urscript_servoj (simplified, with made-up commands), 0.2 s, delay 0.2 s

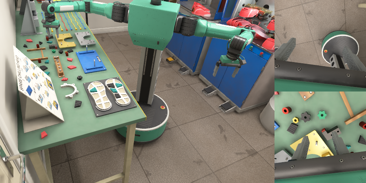R joints 107 124 -98 105 83 -99 -36, 217 -725 989, 0 1 -100, 30 -95 -1, 53. L joints 104 103 -92 125 -86 101 -141, 345 526 1054, 0 0 -100, 29 -96 0, 110. Torso joints 646. Base. Camera 1475 225 1700, -76 -15 -63, -27 96 9
right: servoj([1.8715, 2.1592, -1.7043, 1.8381, 1.4550, -1.7273, -0.6199])
right: rq_move(132)
left: servoj([1.8078, 1.7982, -1.5993, 2.1762, -1.4990, 1.7697, -2.4570])
left: rq_move(0)
set_torso([0.646])
set_base([0.000, 0.000, 0.0000])

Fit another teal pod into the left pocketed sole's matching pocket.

right: servoj([1.8485, 2.1925, -1.6587, 1.5679, 1.4079, -1.7077, -0.8503])
set_base([0.000, 0.000, -0.0002])
